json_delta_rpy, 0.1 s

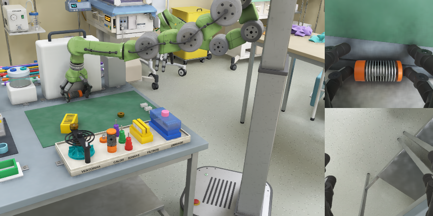R 443 -195 67, 0 0 -100, 1 100 0, 126, tips 18 -74 147, 18 74 147, -18 74 147, -18 -74 147. L 720 253 19, 19 -13 -97, 56 83 0, 76, tips 18 46 147, 18 -46 147, -18 -46 147, -18 46 147. Base. Camera -113 1493 650, 28 -86 -43, -94 -33 3

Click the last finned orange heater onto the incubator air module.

{"left": {"grip": 0.44, "index": {"index_x": 0.0, "index_y": 2.7, "index_z": 0.0}, "middle": {"middle_x": 0.0, "middle_y": 2.9, "middle_z": 0.0}, "ring": {"ring_x": 0.0, "ring_y": -3.9, "ring_z": 0.0}}}
